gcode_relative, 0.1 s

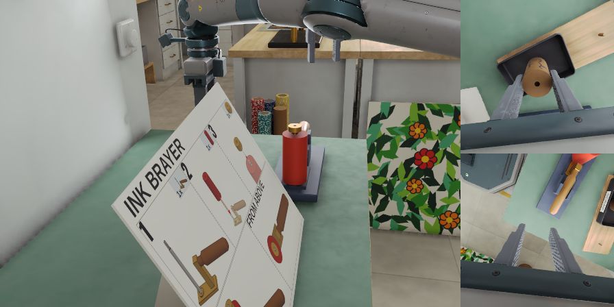R 511 -149 237, -1 0 -100, 97 25 0, 46. L 759 -15 106, 0 0 -100, -7 -100 0, 49. Base. Camera 524 951 481, 17 -90 -40, -98 -17 -4

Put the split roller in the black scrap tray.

T2 G91 G1 X0.4 Y0.1 Z-1.4 A0.0 B0.0 C0.0 S39.3
